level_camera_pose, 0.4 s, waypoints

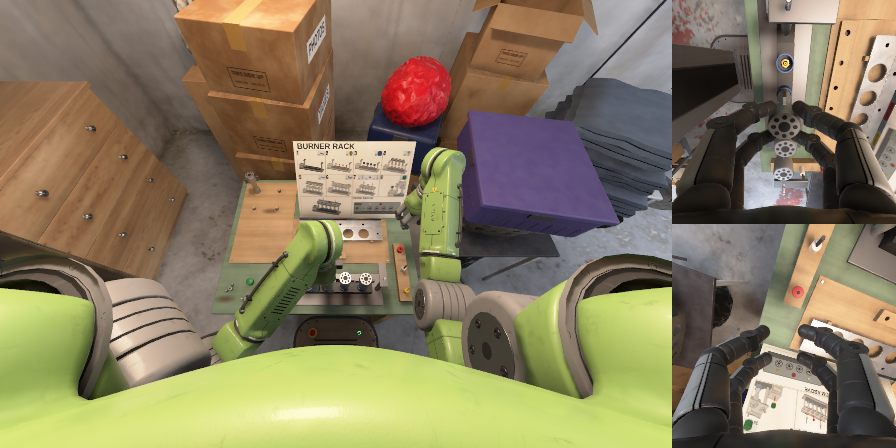R 247 648 360, 0 100 0, -94 0 -35, 30, tips 18 -23 147, 18 23 146, -18 23 146, -18 -23 147. L -33 631 164, 0 100 0, 1 0 100, 15, tips 19 16 145, 18 -16 145, -18 -15 145, -18 16 145. Base. Head 0 62. Camera 802, 0 88 47, 100 0 0
R562662340500600500406500465030t500500500i500500500m500500500r500500500 L492658291500600500501500600015t500500500i500500500m500500500r500500500 B500500500 E500500

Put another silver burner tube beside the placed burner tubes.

L492659291500600500501500600000t500490496i501516493m501515494r501484494
